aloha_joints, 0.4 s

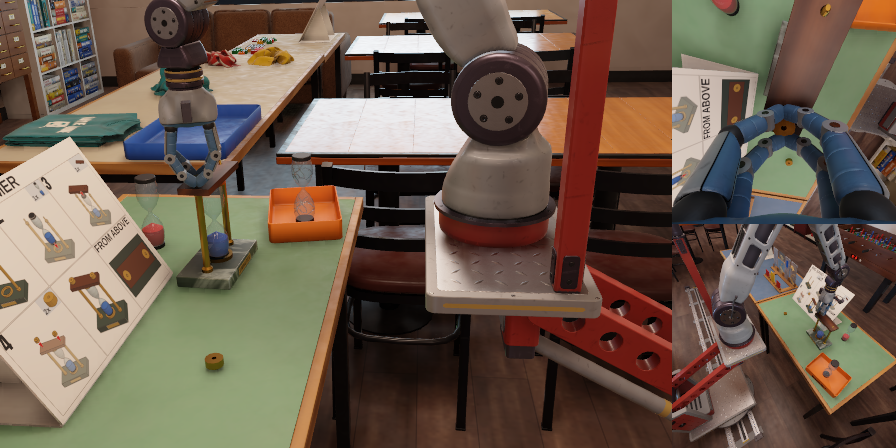R joints 10 26 115 0 39 154, 741 -84 984, 0 0 -100, -96 -28 0, 0, tips 19 -5 146, 18 4 146, -18 4 145, -18 -4 145. Torso joints 459. Base. Camera 369 939 1337, 12 -91 -39, -99 -12 -3
[0.174, 0.457, 2.002, 0.007, 0.685, 2.679, 0.00, 0.019, -0.005, 0.146, 0.018, 0.004, 0.146, -0.018, 0.004, 0.145, -0.018, -0.004, 0.145, 0.459, 0.000, 0.000, 0.000]

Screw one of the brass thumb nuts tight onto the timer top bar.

[0.175, 0.455, 2.002, 0.008, 0.685, 2.906, 0.18, 0.019, -0.019, 0.147, 0.018, 0.019, 0.146, -0.018, 0.019, 0.146, -0.018, -0.019, 0.147, 0.460, 0.000, 0.000, 0.000]
